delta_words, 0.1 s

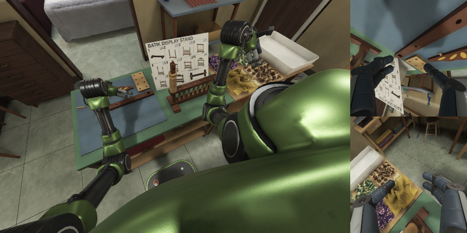R 402 355 520, 75 65 -6, -27 23 -94, 58, tips 0 -38 145, 12 37 147, -12 37 147. L -296 544 456, 40 80 46, -87 17 46, 63, tips 0 41 145, 12 -39 147, -12 -39 146. Base. Head -26 61. Camera 673, 0 88 48, 100 0 0

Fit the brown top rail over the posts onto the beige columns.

R right 0 open 1t500499500i500500500m500500500 L left 32 down 18 away 5 tipnear 5 cw 17 tipleft 14 open 1t500500500i500500500m500500500 B500500500 E500500
